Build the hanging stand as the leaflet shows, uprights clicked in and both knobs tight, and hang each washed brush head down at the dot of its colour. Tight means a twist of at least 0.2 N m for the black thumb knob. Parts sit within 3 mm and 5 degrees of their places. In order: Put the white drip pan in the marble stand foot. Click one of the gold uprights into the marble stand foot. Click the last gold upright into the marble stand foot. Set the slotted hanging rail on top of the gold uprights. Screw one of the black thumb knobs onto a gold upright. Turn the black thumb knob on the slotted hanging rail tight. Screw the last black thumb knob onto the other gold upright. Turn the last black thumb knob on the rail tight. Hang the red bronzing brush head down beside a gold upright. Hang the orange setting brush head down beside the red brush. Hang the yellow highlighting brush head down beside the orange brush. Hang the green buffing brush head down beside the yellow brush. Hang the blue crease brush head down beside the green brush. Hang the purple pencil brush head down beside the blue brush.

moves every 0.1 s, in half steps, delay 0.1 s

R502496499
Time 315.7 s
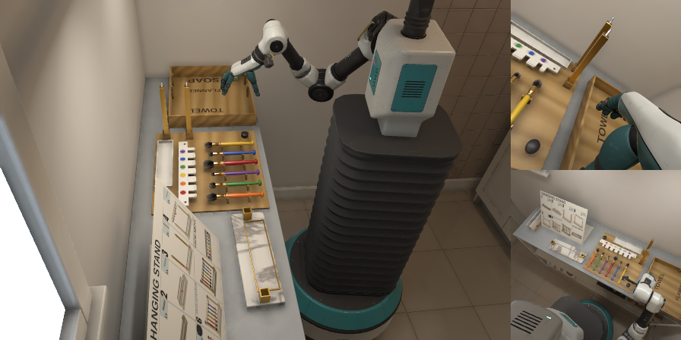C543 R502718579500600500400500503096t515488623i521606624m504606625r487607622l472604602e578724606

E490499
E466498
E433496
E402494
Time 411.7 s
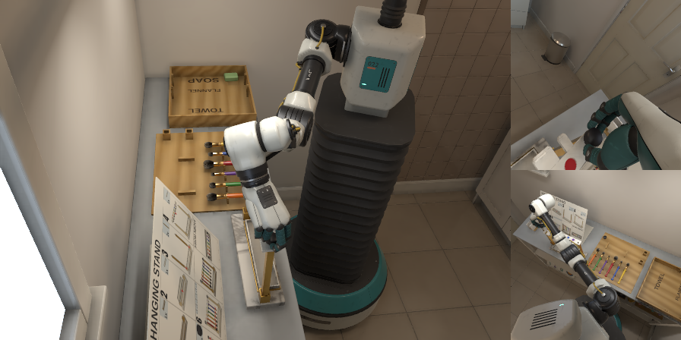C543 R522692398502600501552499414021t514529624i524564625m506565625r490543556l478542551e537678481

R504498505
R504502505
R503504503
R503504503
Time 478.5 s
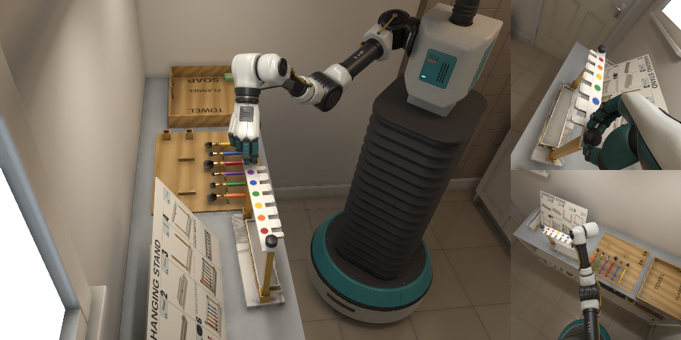C543 R510694466504600499481500402020t515529624i524564625m506564625r490543556l478542551e565685531

R506502501502616501500
R506502501501618503500
R504502500501618503500
R504502500502618501500
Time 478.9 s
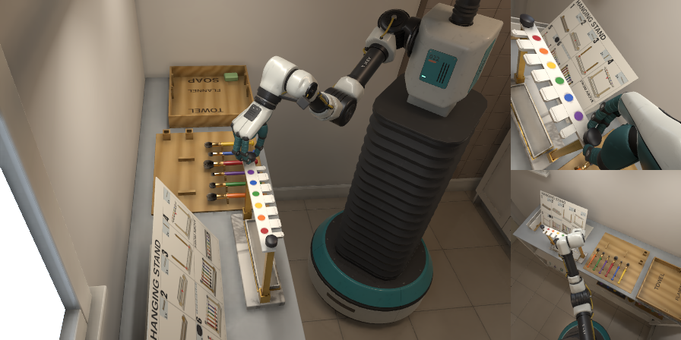C543 R510694466502600496413500451020t515529624i524564625m506564625r490543556l478542551e579692523

R505502498504614502500
R505502498504610502500
R505500498504590502500
R504500500502566501500
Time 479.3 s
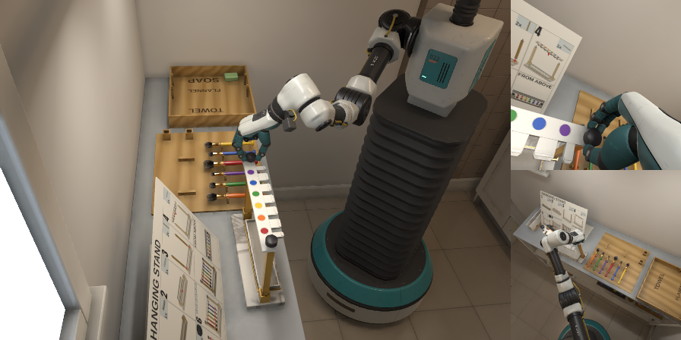C543 R510694466498600497404499527020t515529624i524564625m506564625r490543556l478542551e583681514

R504500500502554501500
R504502500500550500500
R504502500501534498500t501508498i500496499m500496499
R504500500504492497500t500501500i500499500m500499500
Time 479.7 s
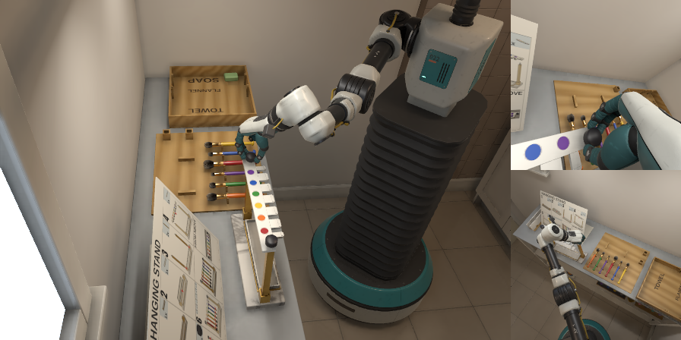C543 R510694466498600498418499557021t514529624i524564625m506564625r490543556l478542551e582668511

R504500500504456497500t500498500i500502500m500502500
R504500500502442496500t500497500i499502500m500502500
R504500500502432496500
R504496502501414498500t500499500i500501500m500501500
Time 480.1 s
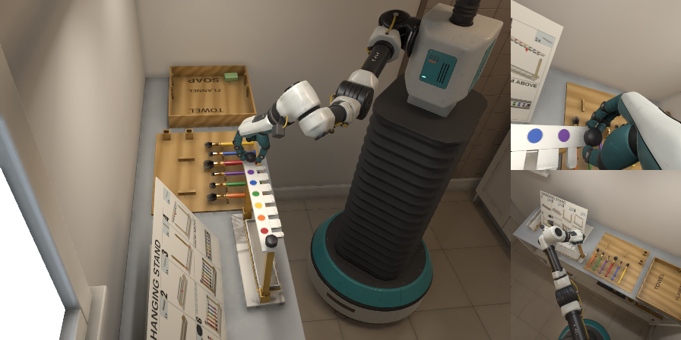C543 R510694466501600500402501521026t515526624i523567626m506567625r490543556l478542551e583681514

R504496502500402500500
R504496502500392500500
R502496501498386499500
R502496501498384499500
